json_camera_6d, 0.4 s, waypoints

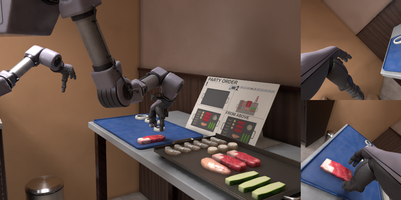R 31 115 1288, 0 98 17, -43 -16 89, 56, tips 15 12 124, 24 82 125, 5 83 125, -11 40 66, -27 37 59. L -408 -83 1464, -8 78 62, -18 60 -78, 96, tips 15 12 123, 26 -105 124, 5 -106 125, -16 -106 122, -40 -102 103. Base. Camera 1261, 0 -98 -17
{"right": {"position": [0.031, 0.115, 1.288], "rotation": [-0.901, 0.076, -0.427, -0.434, -0.155, 0.887], "gripper": 0.056, "thumb": [0.015, 0.012, 0.124], "index": [0.024, 0.082, 0.125], "middle": [0.005, 0.083, 0.125], "ring": [-0.011, 0.040, 0.066], "little": [-0.027, 0.037, 0.059]}, "left": {"position": [-0.408, -0.083, 1.464], "rotation": [0.980, 0.175, -0.098, -0.185, 0.598, -0.780], "gripper": 0.096, "thumb": [0.015, 0.012, 0.123], "index": [0.026, -0.105, 0.124], "middle": [0.005, -0.106, 0.125], "ring": [-0.016, -0.106, 0.122], "little": [-0.040, -0.102, 0.103]}, "base": [0.000, 0.000, 0.000]}

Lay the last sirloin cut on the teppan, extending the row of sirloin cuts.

{"right": {"position": [0.020, 0.140, 1.302], "rotation": [-0.860, 0.089, -0.503, -0.511, -0.149, 0.847], "gripper": 0.056, "thumb": [0.015, 0.011, 0.124], "index": [0.023, 0.082, 0.125], "middle": [0.005, 0.082, 0.125], "ring": [-0.012, 0.040, 0.065], "little": [-0.027, 0.037, 0.059]}, "left": {"position": [-0.408, -0.083, 1.463], "rotation": [0.980, 0.174, -0.099, -0.185, 0.597, -0.780], "gripper": 0.096, "thumb": [0.015, 0.012, 0.123], "index": [0.026, -0.105, 0.124], "middle": [0.005, -0.106, 0.125], "ring": [-0.016, -0.106, 0.122], "little": [-0.040, -0.102, 0.103]}, "base": [0.000, 0.000, 0.000]}
